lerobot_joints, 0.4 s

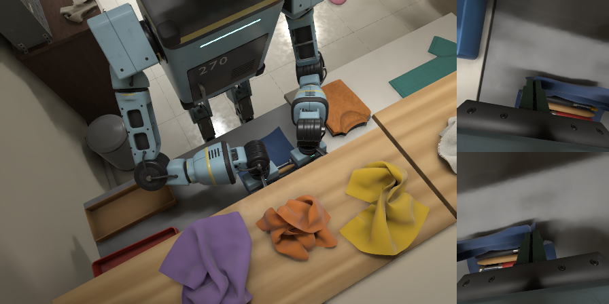R joints 57 22 -74 103 30 -90 73, 433 -60 71, 33 0 -94, -1 -100 0, 3. L joints 29 12 -35 107 9 -98 37, 437 120 70, 32 0 -95, -1 -100 0, 3. Torso joints 498. Base. Camera 610 -234 1045, -35 13 -93, 47 88 -6
{"right_j1.pos": 57.3, "right_j2.pos": 21.6, "right_j3.pos": -74.1, "right_j4.pos": 102.6, "right_j5.pos": 30.5, "right_j6.pos": -89.5, "right_j7.pos": 72.7, "right_grip.pos": 3, "left_j1.pos": 29.3, "left_j2.pos": 12.0, "left_j3.pos": -35.3, "left_j4.pos": 107.0, "left_j5.pos": 8.9, "left_j6.pos": -98.1, "left_j7.pos": 37.0, "left_grip.pos": 3, "t1.pos": 497.9, "forward.pos": 0.0, "left.pos": 0.0, "turn_left.pos": 0.0}

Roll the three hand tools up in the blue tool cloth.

{"right_j1.pos": 55.1, "right_j2.pos": 23.4, "right_j3.pos": -77.8, "right_j4.pos": 110.6, "right_j5.pos": 24.0, "right_j6.pos": -92.1, "right_j7.pos": 78.6, "right_grip.pos": 4, "left_j1.pos": 23.0, "left_j2.pos": 14.7, "left_j3.pos": -37.8, "left_j4.pos": 115.9, "left_j5.pos": 3.7, "left_j6.pos": -97.1, "left_j7.pos": 39.9, "left_grip.pos": 3, "t1.pos": 498.6, "forward.pos": -0.2, "left.pos": 0.0, "turn_left.pos": 0.0}
